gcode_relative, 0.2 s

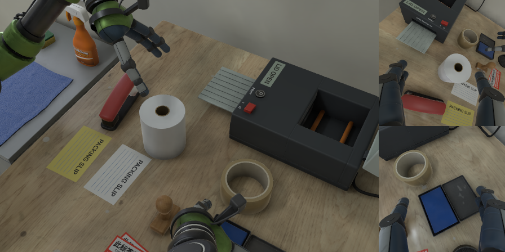R 579 -231 66, 56 26 -79, 40 -92 -2, 126, tips 0 -75 146, 12 74 147, -12 74 147. L 513 108 155, 51 -38 -77, -40 -90 18, 126, tips 0 75 145, 12 -74 147, -12 -74 147. Camera 432 -534 748, 15 62 -77, 97 -24 0

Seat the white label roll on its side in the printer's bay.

T2 G91 G1 X-12.3 Y-18.4 Z-10.8 A2.4 B-3.9 C-1.9 S126.1
